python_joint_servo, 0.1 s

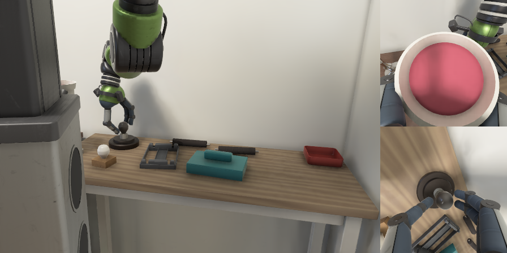R joints -9 20 71 16 -102 55, 590 -147 73, 25 -24 -94, 67 -65 35, 40, tips 0 -29 146, 12 29 146, -12 28 147. L joints -5 -2 102 58 -91 43, 526 28 174, 55 -48 -69, -65 -76 1, 81, tips 0 50 145, 12 -46 147, -12 -50 146. Torso joints 799. Base. Camera -416 -183 369, 94 -19 -29, -19 -98 2
right.servo_j([-0.162, 0.348, 1.234, 0.278, -1.784, 0.964])
right.gripper.move(0.040)
right.move_thumb(0.000, -0.029, 0.146)
right.move_index(0.012, 0.029, 0.146)
right.move_middle(-0.012, 0.028, 0.147)
left.servo_j([-0.091, -0.033, 1.780, 1.013, -1.586, 0.747])
left.gripper.move(0.081)
left.move_thumb(0.000, 0.050, 0.145)
left.move_index(0.012, -0.046, 0.147)
left.move_middle(-0.012, -0.050, 0.146)
torso.move(0.799)
base.move(0.000, 0.000, 0.000)

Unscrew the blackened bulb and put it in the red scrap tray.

right.servo_j([-0.164, 0.370, 1.201, 0.350, -1.589, 1.513])
right.move_middle(-0.012, 0.029, 0.146)
left.servo_j([-0.091, -0.034, 1.784, 1.012, -1.588, 0.750])
left.gripper.move(0.066)
left.move_thumb(0.000, 0.026, 0.143)
left.move_index(0.012, -0.029, 0.145)
left.move_middle(-0.012, -0.029, 0.145)
